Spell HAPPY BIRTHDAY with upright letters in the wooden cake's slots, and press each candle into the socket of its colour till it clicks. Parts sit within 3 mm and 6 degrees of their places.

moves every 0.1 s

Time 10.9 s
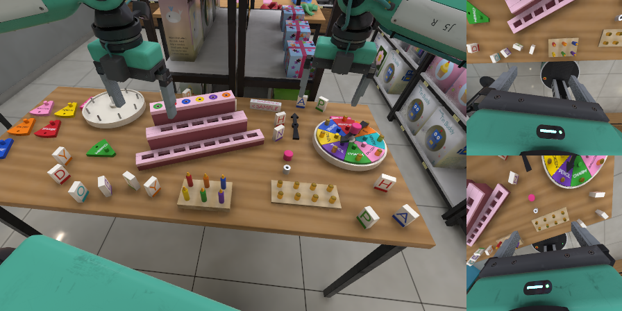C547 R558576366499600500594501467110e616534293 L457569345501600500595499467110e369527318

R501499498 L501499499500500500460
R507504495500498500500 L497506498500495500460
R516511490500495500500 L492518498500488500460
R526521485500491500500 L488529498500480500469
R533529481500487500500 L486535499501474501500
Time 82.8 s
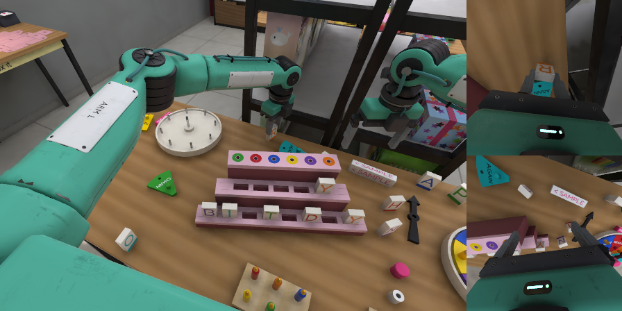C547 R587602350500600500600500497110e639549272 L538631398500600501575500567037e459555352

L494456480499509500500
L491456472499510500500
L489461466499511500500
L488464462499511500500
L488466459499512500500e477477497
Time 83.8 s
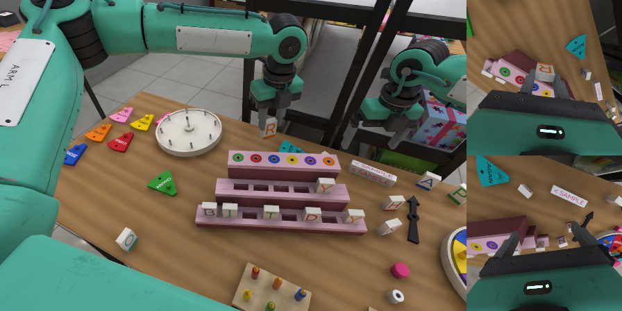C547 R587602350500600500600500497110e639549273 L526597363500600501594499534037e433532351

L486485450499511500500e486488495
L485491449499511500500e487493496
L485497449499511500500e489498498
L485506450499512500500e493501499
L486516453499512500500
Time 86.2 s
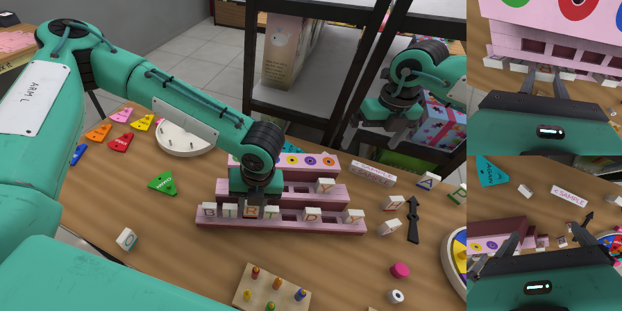C547 R587602351500600500600500497110e639549273 L512625319500600500600500492037e430544353

L498502499
L498503499
L499504499
L499507500
L499508500
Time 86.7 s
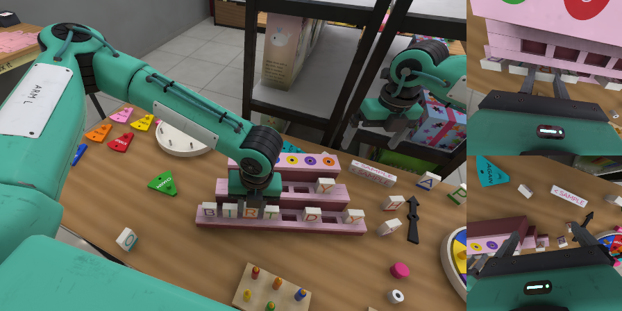C547 R587602351500600500600500497110e639549273 L512628319500600500600500492037e430545353

L499508499
L499507499
L499504499
hold
hold
L500499500500500500500
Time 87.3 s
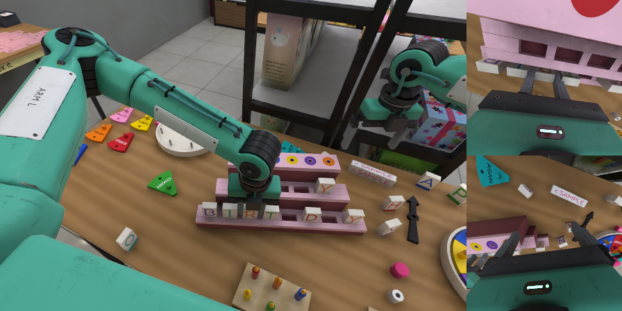C547 R587602351500600500600500497110e639549273 L512630319500600500600500492037e430547354

hold
hold
L499500499
R499499499500500500460 L499500499500500500510
R499499499500500500460 L499500499500500500505
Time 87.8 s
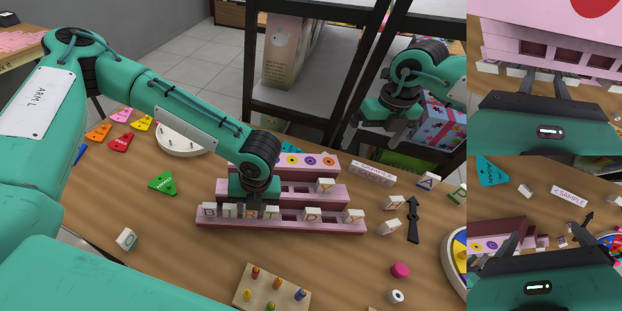C547 R587602351500600500600500497104e639549273 L512630319500600500600500492046e430547354

R500499499500500500460
R500499499500500500472
hold
hold
L500498499
R505504494 L500489499
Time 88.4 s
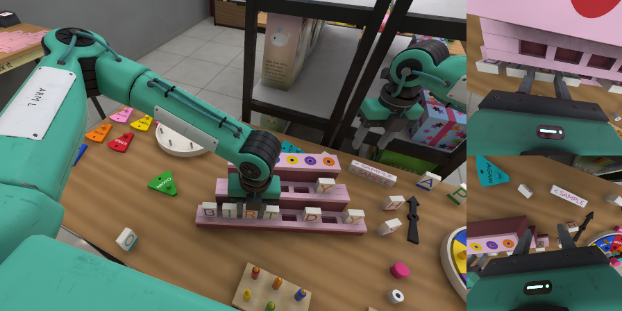C547 R587602351500600500600500497054e639549273 L512630319500600500600500492042e430547353

R513510488 L499478499
R523518480 L495464504
R529524474 L489455510
R532527472500499500500 L480456518e468476489
R531528473 L472464525
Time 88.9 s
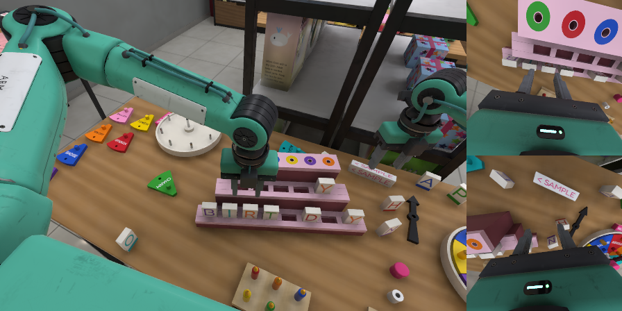C547 R600613340499600500600501498054e647554260 L507612324500600501600500492042e420537351

R529528475 L466471531499500500500
R525526478 L464477534
R517521484 L463481536
R510516491 L462485537e463499482
R504511496 L461488538
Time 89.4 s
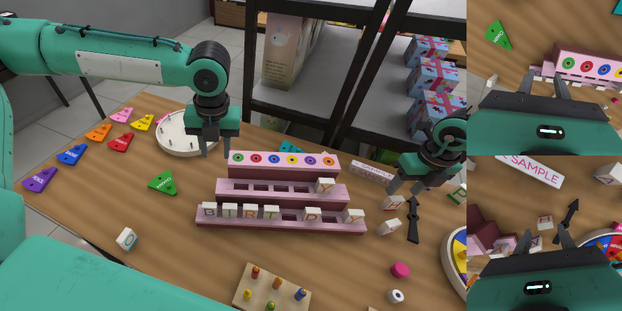C547 R612626330500600500600500498054e653560247 L489600344500600500600500492042e396535342

R500507498 L461491537
R499504499 L461495537
L461497537
R500500499 L462501536
L464506535e486506490
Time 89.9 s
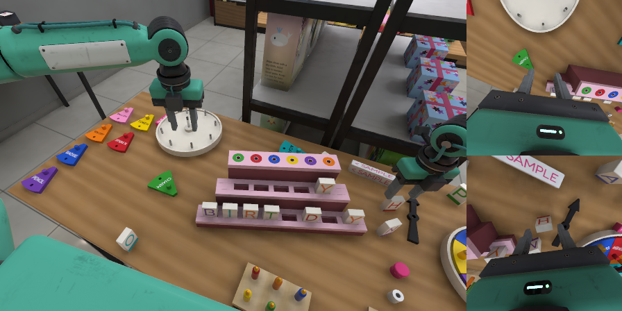C547 R612628330500600500600500498054e653561247 L471597363500600500600500492042e381539333

L473511527
L483513517
L492509506500500501500
L498503501
hold
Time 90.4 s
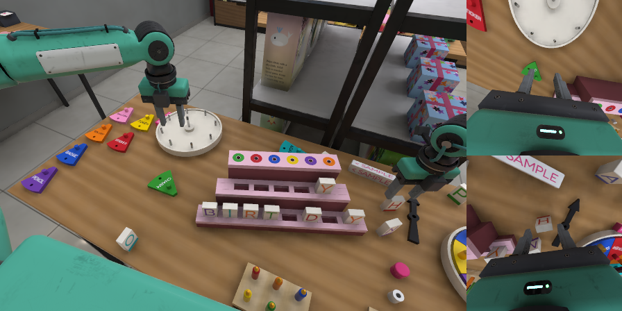C547 R612628330500600500600500498054e653560247 L461603374500600500600500492042e378541331

hold
R499504499500499500500
R499508499500498500500
R500511499e498503504
R500512499e498503504
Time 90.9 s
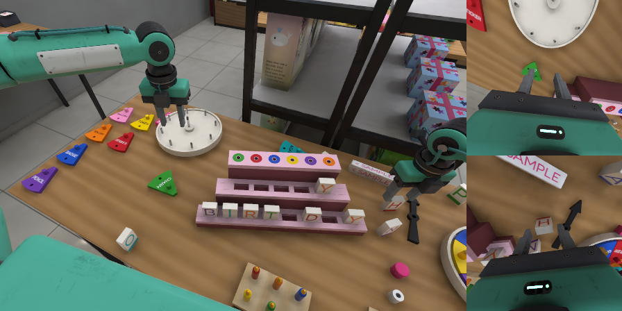C547 R612632330500600500600500500054e653562247 L461603374500600500600500492042e378542331

R500512498e499504502
R500510498e499505502
R500504499e499503502
Re499501502
hold
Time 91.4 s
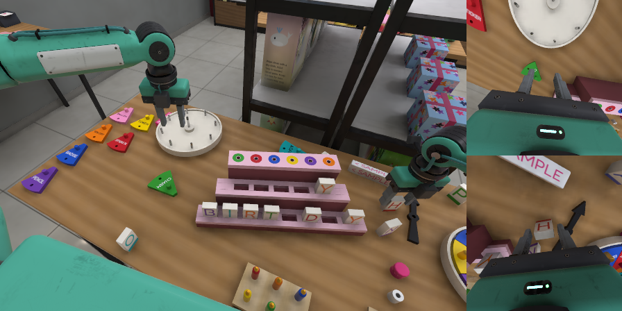C547 R612636330500600500600500500054e653563248 L461603374500600500600500492042e378542331

hold
R500500499500500500474
hold
hold
hold
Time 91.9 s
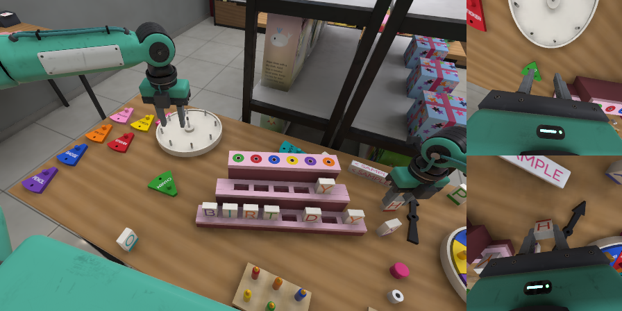C547 R612636330500600500600500500037e653563248 L461603374500600500600500492042e378542331

R500497500
R500486500
R499472499
R497458499
R493449499
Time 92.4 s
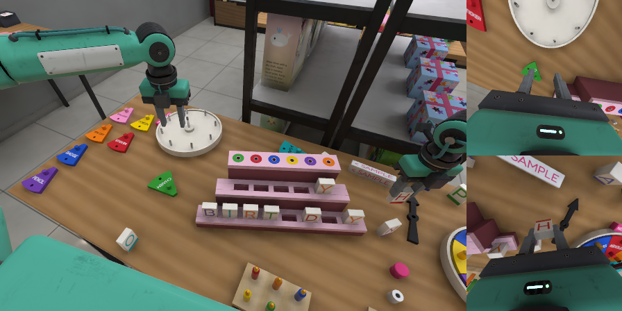C547 R611623330500600500600500499037e653559247 L461603374500600500600500492042e378542331

R483448499500501500500e497479508 L499499499e503500502
R473452500
R464459500
R457465500500501500500
R451473499
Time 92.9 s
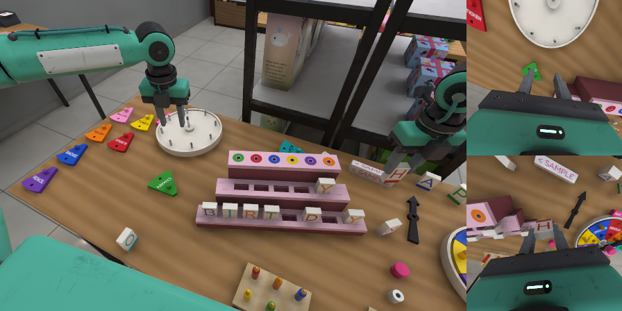C547 R593600330500600500600500498037e650549254 L461603374500600500600500492042e378541331

R449479499500501500500
R447485499500501500500e479489534
R446489499e477489534
R445493499500501500500e474491535
R445496499
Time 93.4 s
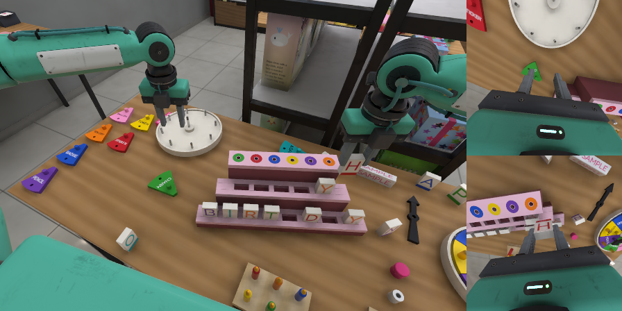C547 R564594331501600500600499496037e639543272 L461603374500600500600500492042e378541331

R445498499500501501500
R445501499
R445504498500501501500
R446505498501501500500e463499531
R446507499501502500500e459498530
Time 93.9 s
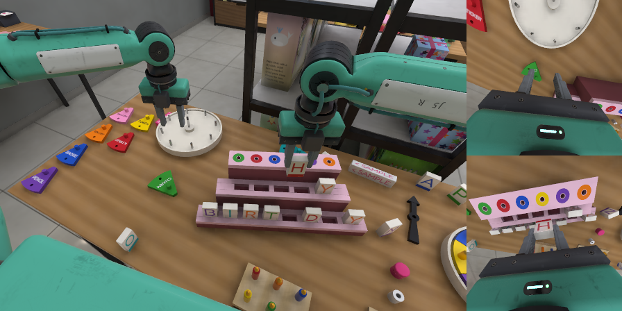C547 R534596331501600500600499494037e621542291 L461603374500600500600500492042e378541331

R447510499
R448513498
R452516499500501501500
R462519499
R474519498
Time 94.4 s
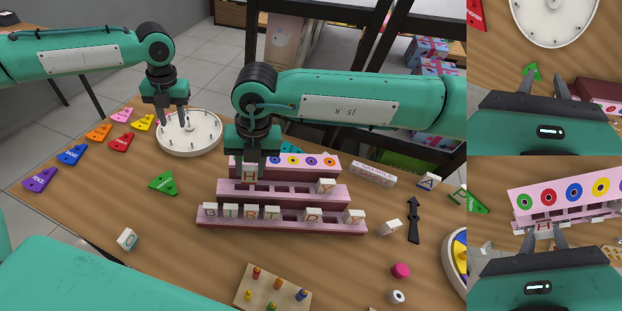C547 R509605332500600499600500492037e599546304 L461603374500600500600500492042e379541331

R488516498
R498513498
R501509499
R501505499
R500502499
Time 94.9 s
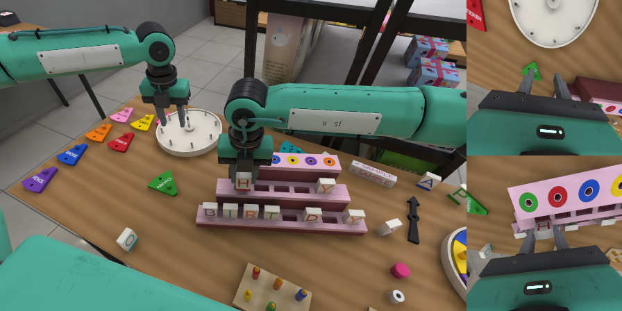C547 R507610332500600500600500492037e596549306 L461603374500600500600500492042e379541331

hold
hold
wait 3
R502499498
hold
hold
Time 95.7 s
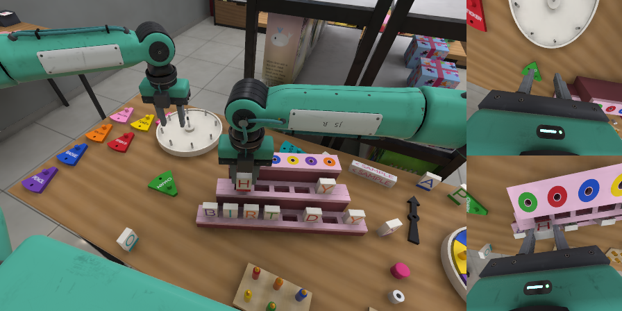C547 R508611332500600500600500492037e597550306 L461603374500600500600500492042e379541331

R501499499
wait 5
R500498501
R499497503
R498497504
R498497504
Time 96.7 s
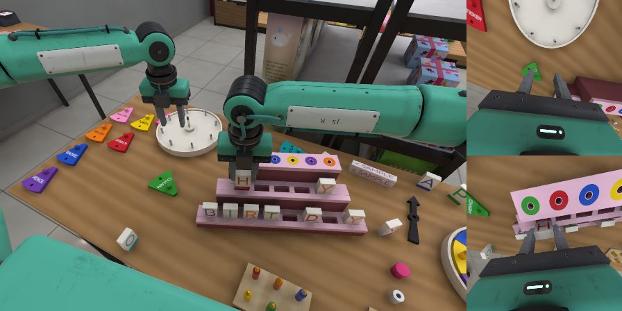C547 R507610333500600500600500492037e596549306 L461603374500600500600500492042e379541331

hold
R500498500501501500500
hold
R501499499500500500500
hold
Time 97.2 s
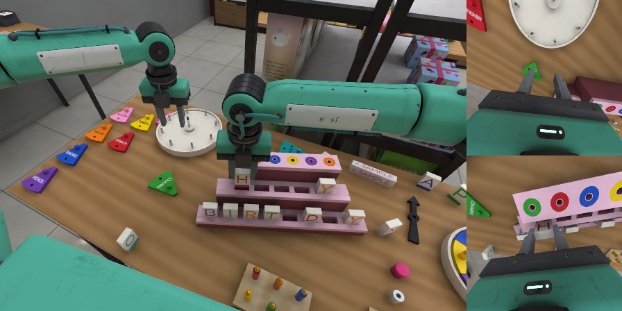C547 R507610334500600500600500492037e595549306 L461603374500600500600500492042e379541331

hold
R500499498
hold
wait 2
R501501499
R500502499
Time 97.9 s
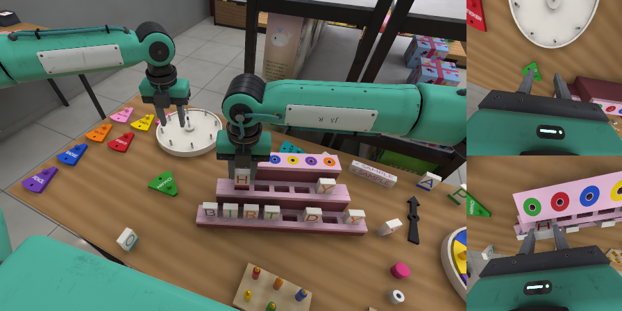C547 R506610334500600500600500492037e595549306 L461603374500600500600500492042e379541331

R500504499
R500505498
R501507498
R501508499
R501508499
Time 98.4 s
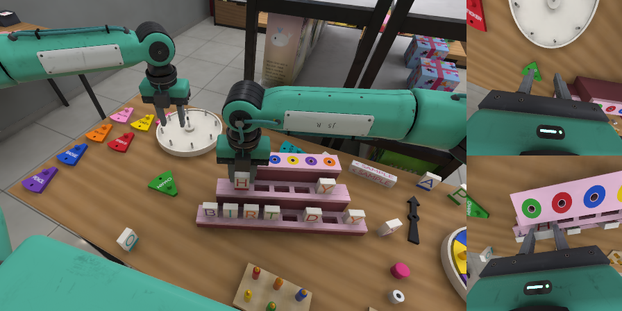C547 R506613334500600500600500492037e595551307 L461603374500600500600500492042e379541331

R501510499
hold
hold
R501504499
R501497499
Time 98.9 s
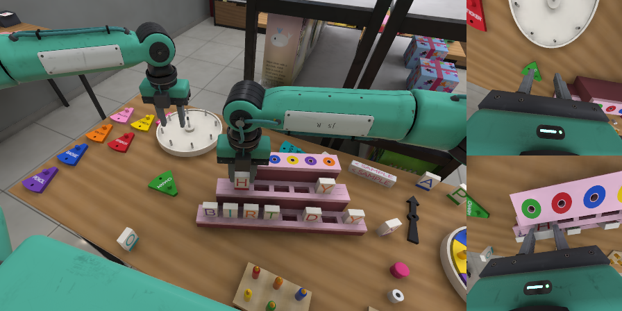C547 R506613334499600500600501492037e595551307 L461603374500600500600500492042e379541331

R501494499
R500493498
R500495498
hold
hold
